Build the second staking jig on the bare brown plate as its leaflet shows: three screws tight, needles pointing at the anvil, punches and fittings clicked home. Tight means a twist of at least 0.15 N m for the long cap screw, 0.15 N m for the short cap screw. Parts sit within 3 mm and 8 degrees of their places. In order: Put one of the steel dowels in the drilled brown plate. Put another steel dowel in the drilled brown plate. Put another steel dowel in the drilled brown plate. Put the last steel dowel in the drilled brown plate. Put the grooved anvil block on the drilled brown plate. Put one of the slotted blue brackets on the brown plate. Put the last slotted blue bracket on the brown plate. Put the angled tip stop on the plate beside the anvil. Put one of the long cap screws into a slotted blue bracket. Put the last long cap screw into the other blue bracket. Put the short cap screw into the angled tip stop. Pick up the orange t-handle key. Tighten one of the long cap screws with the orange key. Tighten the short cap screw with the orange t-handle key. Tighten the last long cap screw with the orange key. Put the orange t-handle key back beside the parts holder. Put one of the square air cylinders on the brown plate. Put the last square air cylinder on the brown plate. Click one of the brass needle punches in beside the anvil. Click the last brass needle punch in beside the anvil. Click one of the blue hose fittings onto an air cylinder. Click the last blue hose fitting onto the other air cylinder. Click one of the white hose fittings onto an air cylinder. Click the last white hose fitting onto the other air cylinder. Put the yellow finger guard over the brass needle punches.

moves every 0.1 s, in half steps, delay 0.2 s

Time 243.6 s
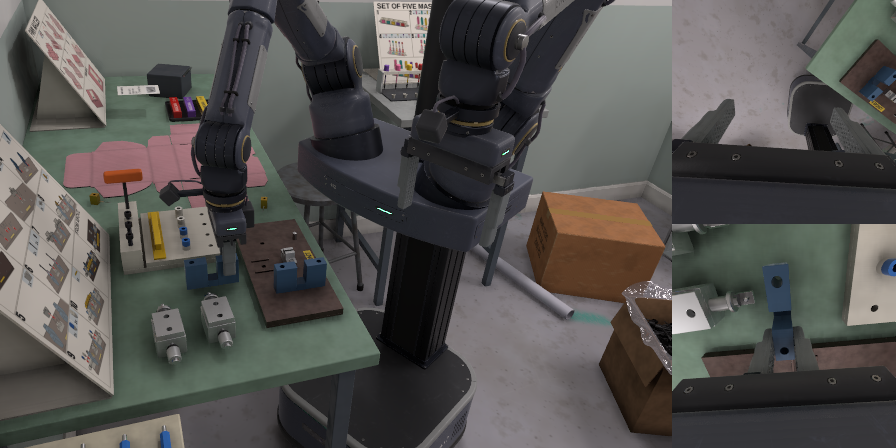C532 R464648448501600500467500594020e474531501 L541591400500600500425500566110e591510456

R564478590
R565488592
R564496594
R562502591500498500500
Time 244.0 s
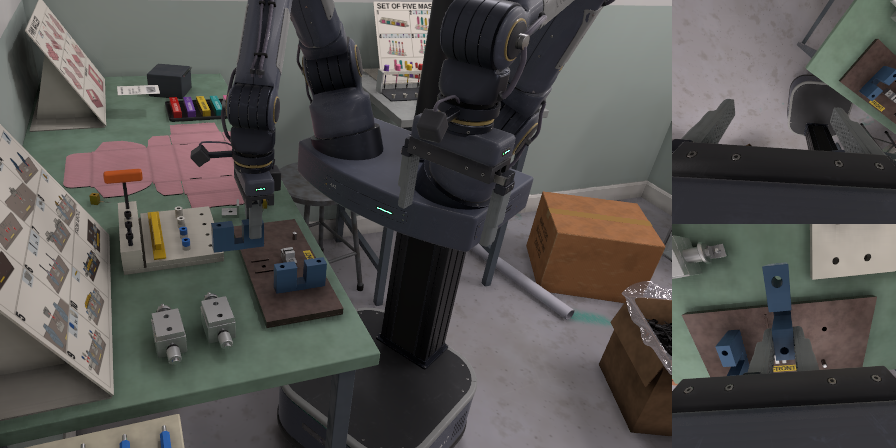C532 R473639461500600499467501594020e480519513 L541591400500600500425500566110e591510456

R547514570
R527522540
R512518518
R502508506
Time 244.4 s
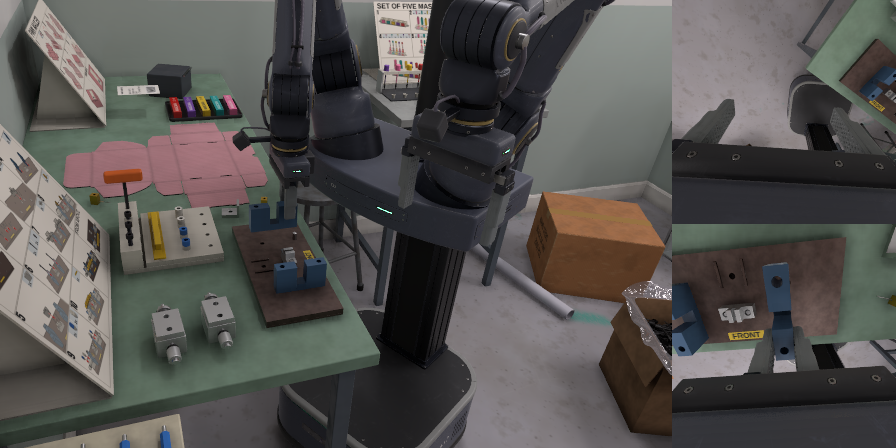C532 R488640481500600499466501594020e486513520 L541591400500600500425500566110e591510456

hold
hold
hold
R501502502500500503500
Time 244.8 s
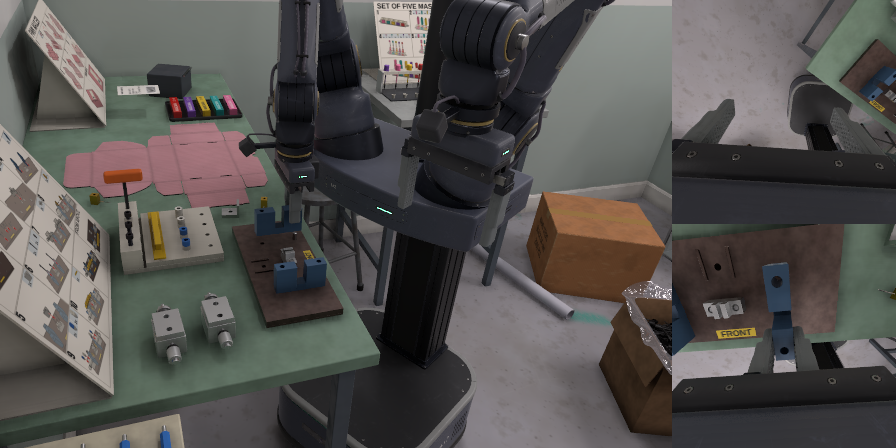C532 R489643484500600500466501594020e487514518 L541591400500600500425500566110e591510456

R502508503
R502510503
R501510502
R498512501
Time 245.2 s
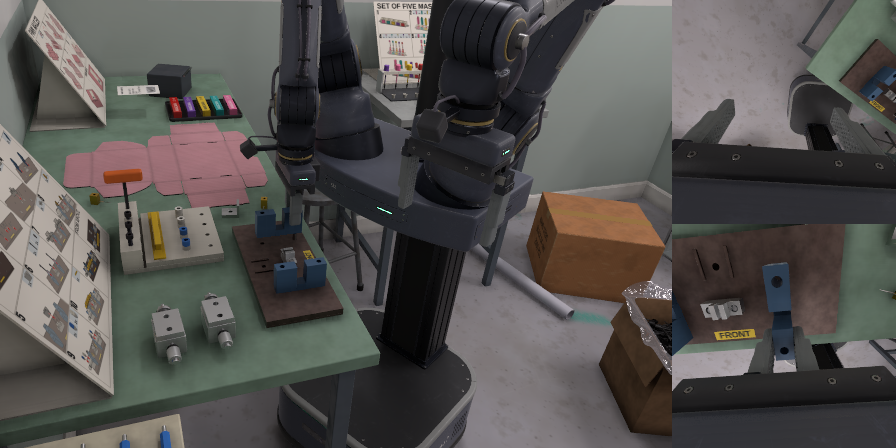C532 R489645484500600500466500594020e488514517 L541591400500600500425500566110e591510456

R500512503
R501510502
R500508503
R500504503
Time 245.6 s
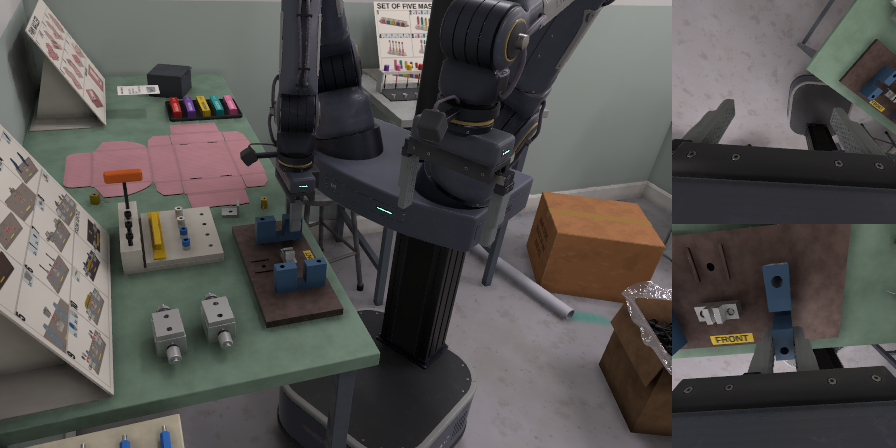C532 R489648484500600500466500594020e488516513 L541591400500600500425500566110e591510456

R500500503
hold
hold
R500496503
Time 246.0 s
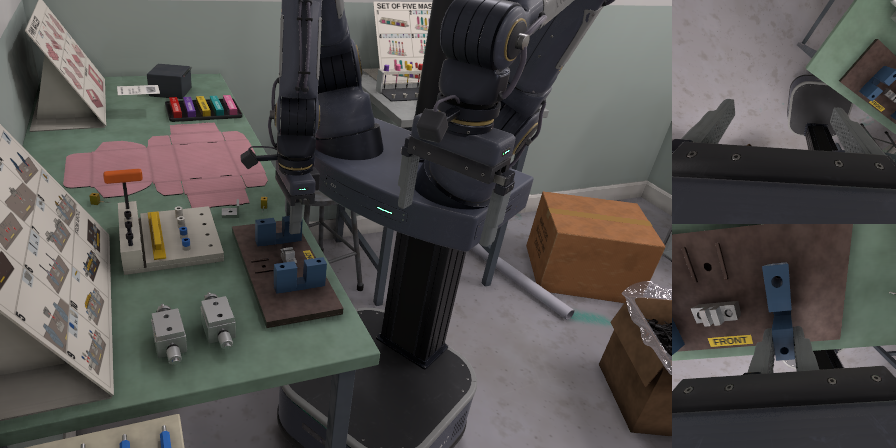C532 R489649484500600500466500594020e488517511 L541591400500600500425500566110e591510456

hold
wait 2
R501500502500500500514
R501500502500500500511
hold
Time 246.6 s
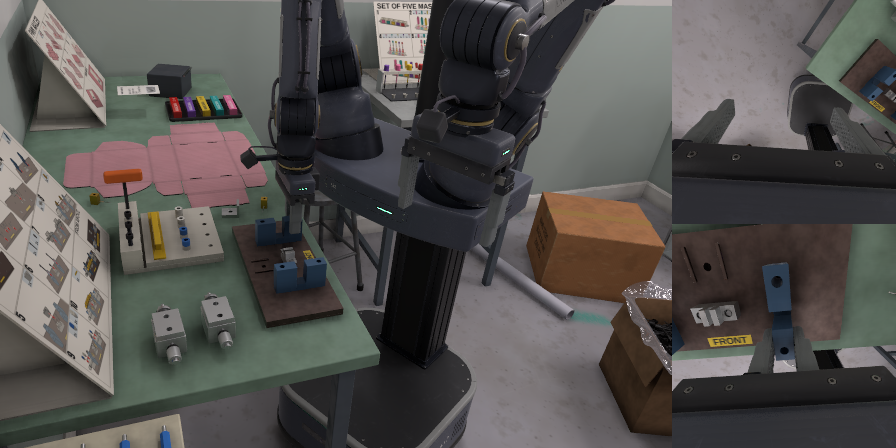C532 R489649484500600500466500594020e488517512 L541591400500600500425500566110e591510456

hold
R500496503
R500474503
R500448503
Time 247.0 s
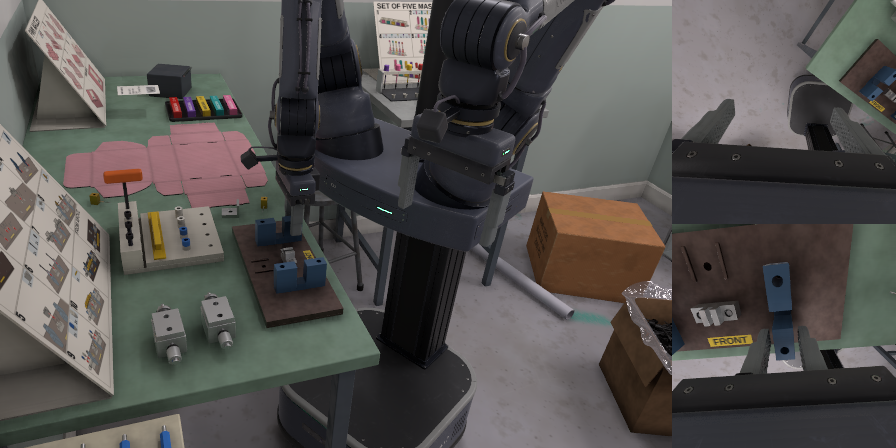C532 R489649484500600500466500594031e488517511 L541591400500600500425500566110e591510456

R486444514500504500500
R468456530500506500516
R445480546500508500500
R428504560500510500500
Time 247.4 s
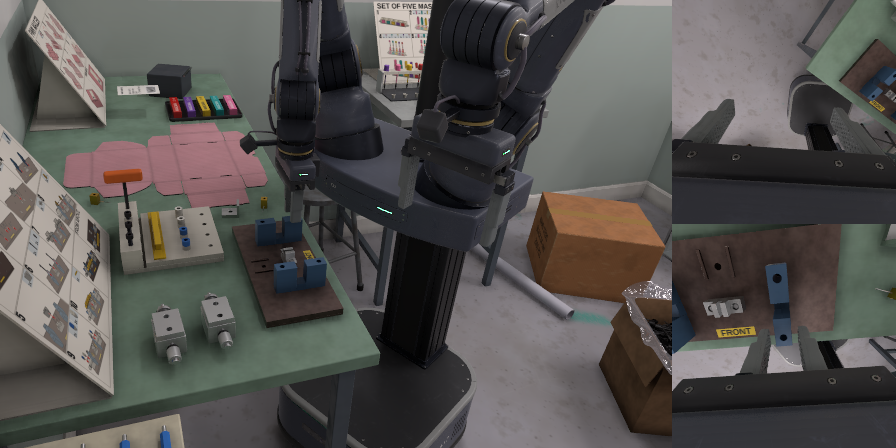C532 R489642484500600500467500594031e487512521 L541591400500600500425500566110e591510456

R422516566501510502500
R421520568501510502500
R424524565500510500500
R426528564500510500500
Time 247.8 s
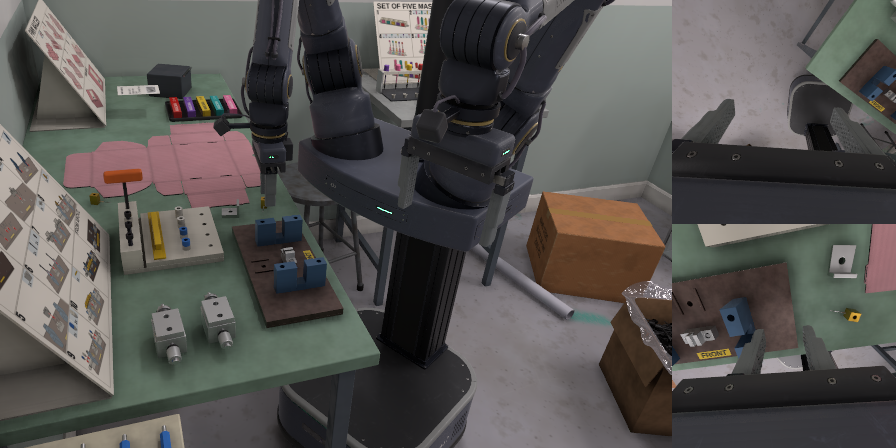C532 R474640497500600500474500597047e480511530 L541591400500600500425500566110e591510456

R444530549501508502500
R465530530501506502500
R483522514
R495510504
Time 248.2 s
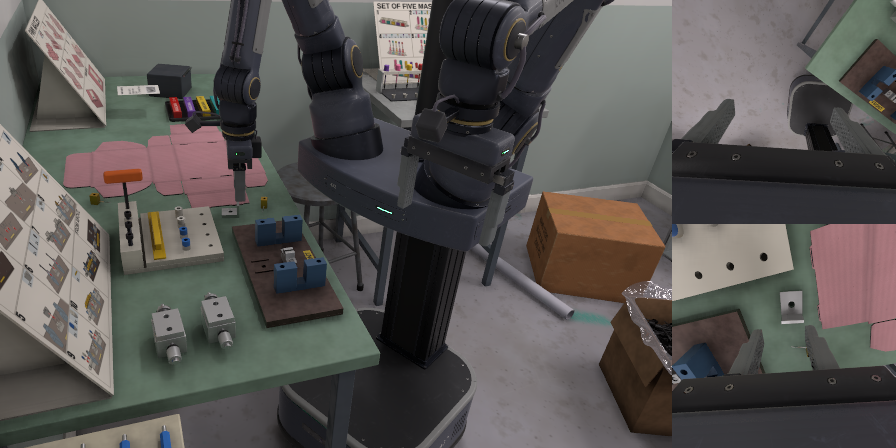C532 R459646509500600500481500598047e470514534 L540591400500600500425500566110e591510456

R501504502
R501500502498500501500
hold
hold
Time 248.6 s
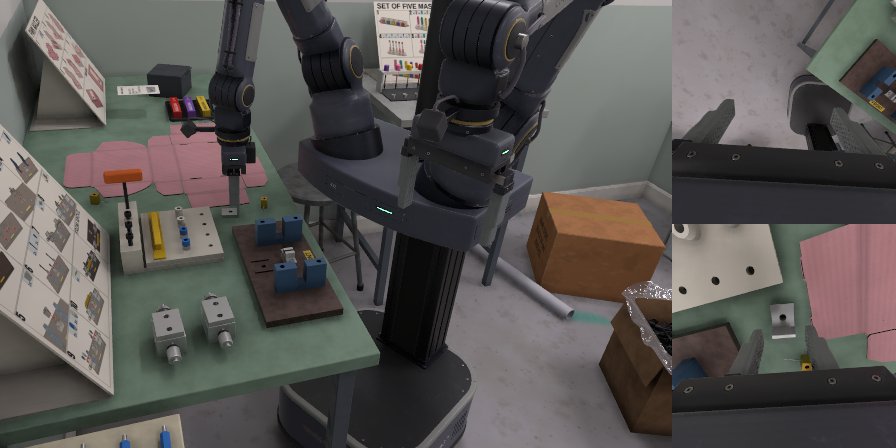C532 R456650511500600500482500598047e467516531 L541591400500600500425500566110e591510456

R500522500
R500542500502502499500
R500540500
R500526500
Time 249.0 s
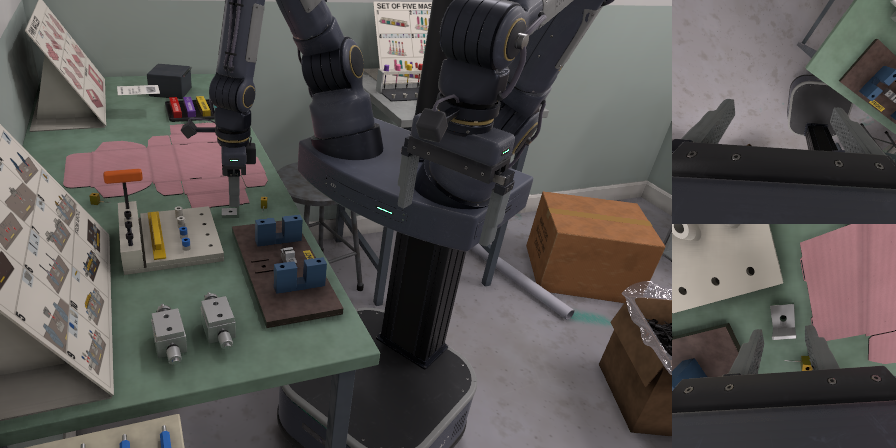C532 R456652511499600500482500598047e466517529 L541591400500600500425500566110e591510456

R501514502
hold
hold
R500498503500500500460
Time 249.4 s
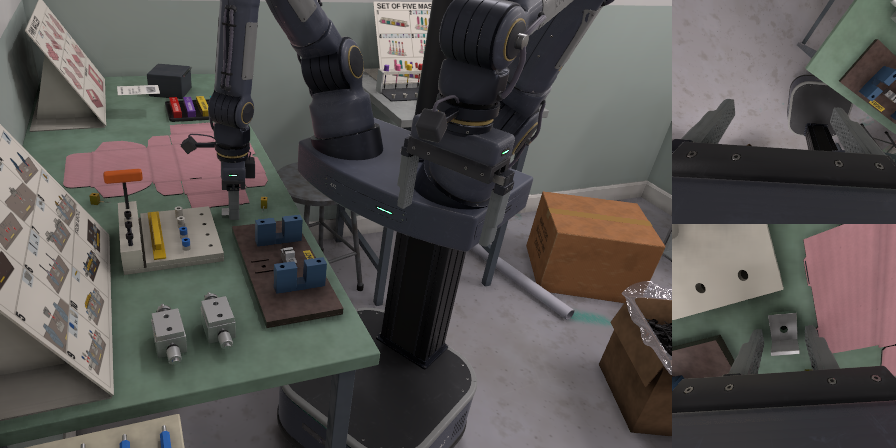C532 R456658511500600501483499599047e462522522 L541591400500600500425500566110e591510456

R500498503500500500460
R501498502500500500460
R501500502500500500462
R501500502
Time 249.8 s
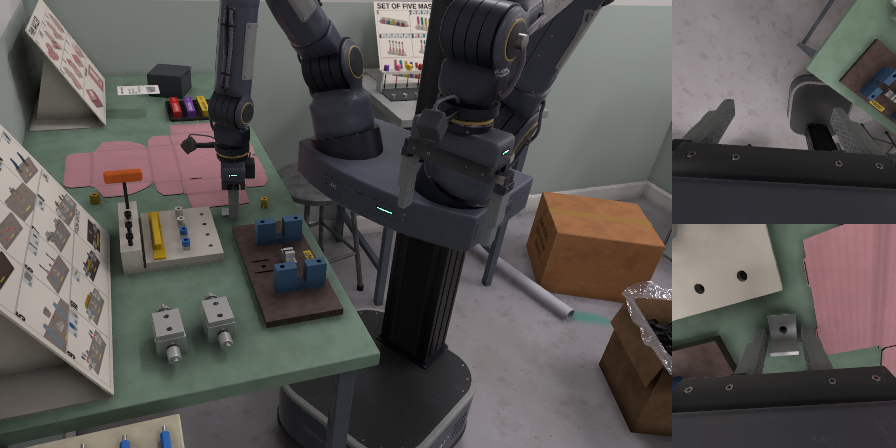C532 R456658511500600501483499599038e462522522 L541591400500600500425500566110e591510456

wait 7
R501486502
R501468502
R501438502
R501412502
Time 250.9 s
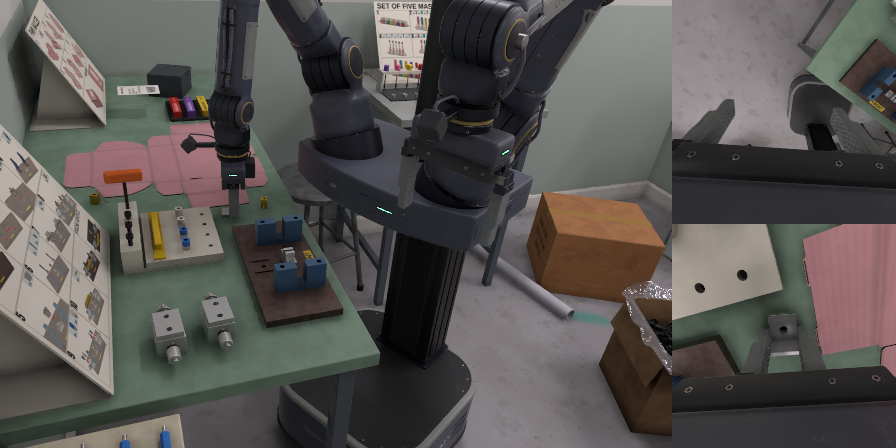C532 R456657511500600501483499599029e463522523 L540591400500600500425500566110e591510456

R501410502
R500428503
R498458501500500500500
hold
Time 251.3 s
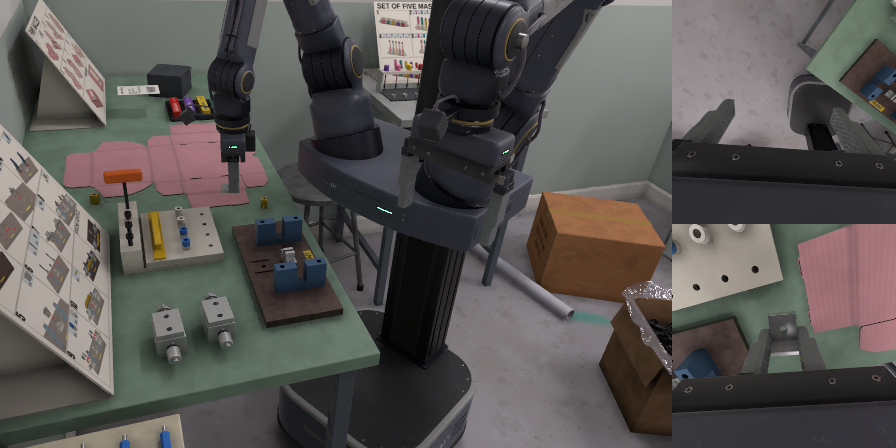C532 R456641511500600500483500599029e472511540 L541591400500600500425500566110e591510456

hold
hold
hold
hold
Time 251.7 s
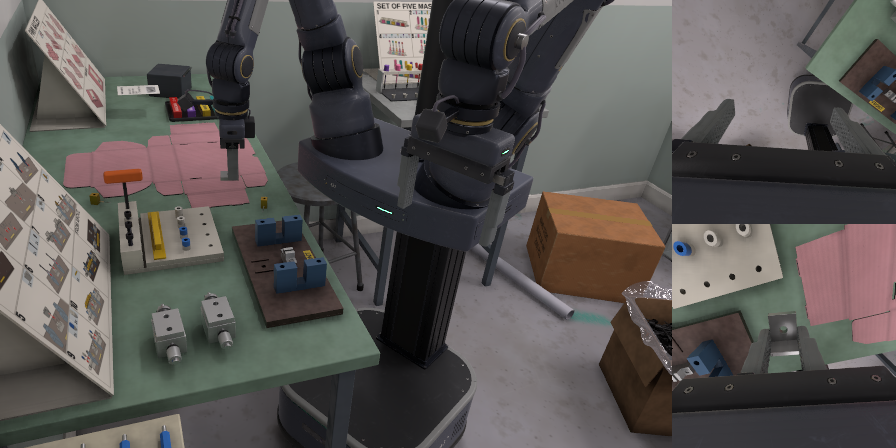C532 R456636511500600501483499599029e474509546 L541591400500600500425500566110e591510456

B499500500
hold
hold
hold
hold
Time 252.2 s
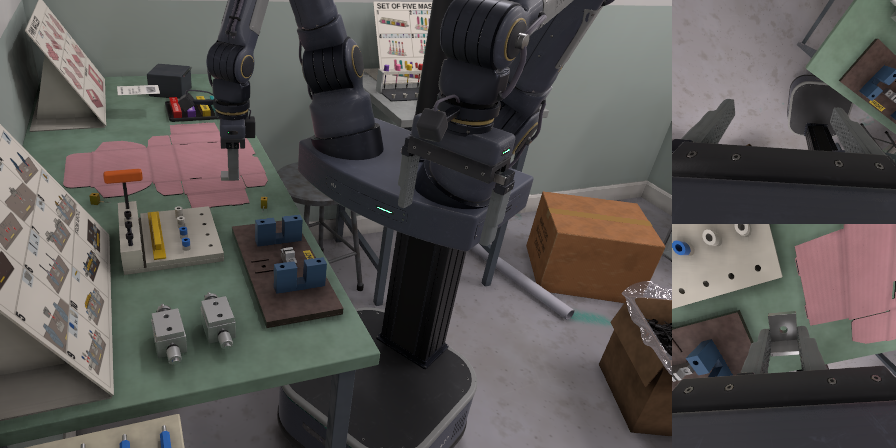C532 R456636511500600500483500599029e474509546 L541591400500600500425500566110e591510456

R513498477500498500500
R526498449500496500500
R537500425500494500500
R545500406498492501500
R547500399497490500500
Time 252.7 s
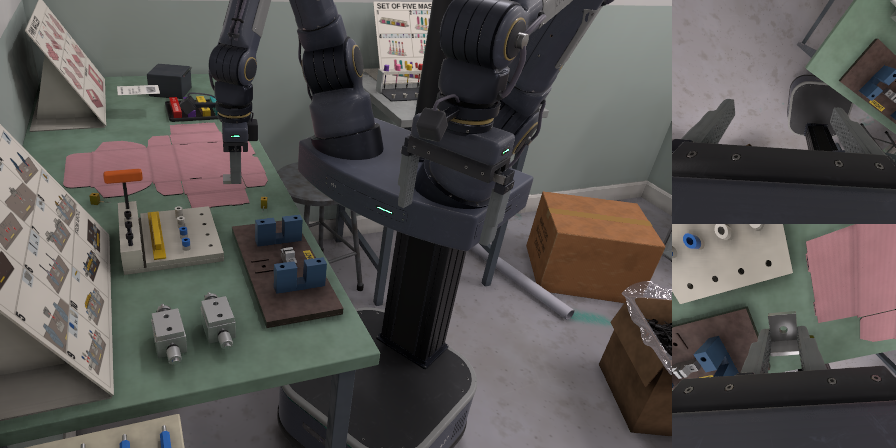C532 R459636506500600501482499598029e475510542 L541591400500600500425500566110e591510456

R549502398499490498500
R549506400499490498500
R547514402497490500500
R545532408497490500500
